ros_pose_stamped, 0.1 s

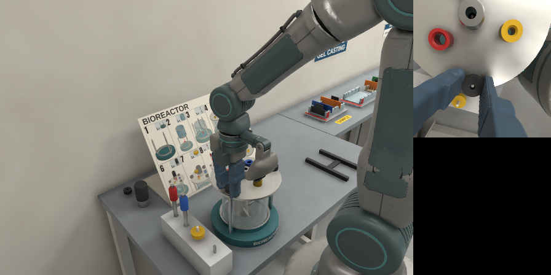R 341 44 185, -1 -1 -100, -100 1 1, 26. Base. Camera -100 491 698, 67 -56 -49, -66 -75 -4
pose: {position: {x: 0.3410, y: 0.0441, z: 0.1845}, orientation: {x: 0.702, y: -0.712, z: 0.000, w: 0.004}}
gripper: {position: 0.0260}
base: {forward: 0.0000, left: 0.0000, turn_left: 0.000}

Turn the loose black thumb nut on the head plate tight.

pose: {position: {x: 0.3422, y: 0.0500, z: 0.1844}, orientation: {x: 0.498, y: -0.867, z: -0.001, w: -0.001}}
gripper: {position: 0.0000}
base: {forward: 0.0001, left: 0.0002, turn_left: 0.000}
